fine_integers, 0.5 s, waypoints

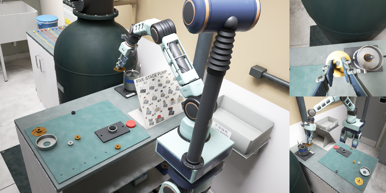R 731 -93 239, 40 8 -91, 18 -98 -1, 23. Base. Camera -459 779 974, 61 -57 -55, -64 -76 8
73052,-9253,23898,-30201,-2660,-6403,2308,0,0,0

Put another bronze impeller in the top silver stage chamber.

74235,-20144,23686,-30668,-121,-6565,1292,3,-21,0
